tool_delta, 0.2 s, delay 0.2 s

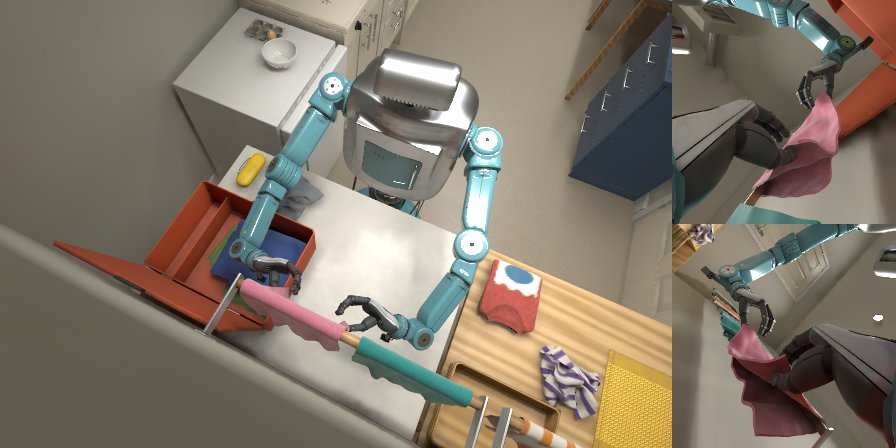R -121 966 234, 20 -34 -92, 87 -38 33, 26, tips 15 37 124, 21 77 125, 4 79 125. L 36 958 159, -84 -34 -42, 29 37 -88, 24, tips 16 -39 124, 21 -77 125, 4 -79 125. Base. Camera 1278, 1 91 41, 100 -2 0

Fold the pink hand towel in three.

R500500500500500500489t500504500i500492500m500492500 L500500500500500500498t500505500i500506500m500508500 B500500500
